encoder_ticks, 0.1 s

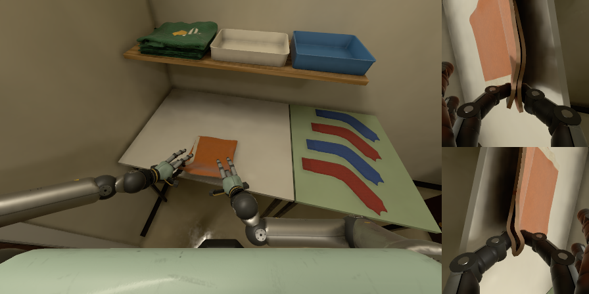R joints 23 32 -90 122 64 -60 14, 442 -22 832, 74 23 -63, 61 15 78, 1, tips 0 -10 145, 23 78 145, 0 9 147, -23 77 145. L joints 44 71 -89 121 -1 -21 65, 489 184 832, 60 -49 -63, -51 38 -78, 0, tips 0 10 145, 23 -78 145, 0 -8 147, -23 -78 145. Torso joints 749. Base. Head 0 53. Camera 128 1 1468, 61 0 -80, 0 -100 0
2309,2408,1022,3440,2777,1361,2207,1,0,-10,145,23,78,145,0,9,147,-23,77,145,2550,2855,1030,3426,2036,1813,2787,0,0,10,145,23,-78,145,0,-8,147,-23,-78,145,749,0,0,2048,2048,2647

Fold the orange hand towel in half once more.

2328,2408,1073,3460,2719,1271,2243,0,0,23,123,23,78,145,0,-40,107,-23,77,145,2608,2842,1060,3437,1904,1775,2886,0,0,-24,123,23,-78,145,0,39,108,-23,-78,145,749,0,0,2048,2046,2647
